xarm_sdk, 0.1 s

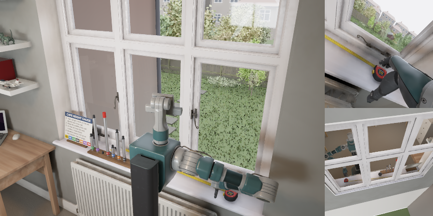R 411 -203 111, 21 11 -97, 98 -6 21, 96, tips 15 -12 123, 21 106 124, 4 106 126, -13 107 122, -28 105 102. Base. Camera -940 -613 1233, 79 48 -39, 51 -86 -1
arm.set_servo_cartesian([410.7, -203.4, 111.5, 167.9, -7.1, 88.3])
arm.set_gripper_position(850)
arm.move_thumb(15.4, -11.8, 123.2)
arm.move_index(20.8, 105.5, 124.3)
arm.move_middle(4.0, 106.3, 125.5)
arm.move_ring(-12.6, 107.0, 121.8)
arm.move_little(-27.9, 104.7, 102.0)
base.move(0.0, 0.0, 0.0)

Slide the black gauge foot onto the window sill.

arm.set_servo_cartesian([405.5, -200.0, 112.9, 168.1, -7.2, 88.3])
arm.move_thumb(15.4, -11.9, 123.4)
arm.move_index(20.5, 105.0, 125.0)
arm.move_middle(4.1, 106.8, 125.5)
arm.move_little(-28.2, 105.3, 101.6)
base.move(0.1, 0.0, 0.0)
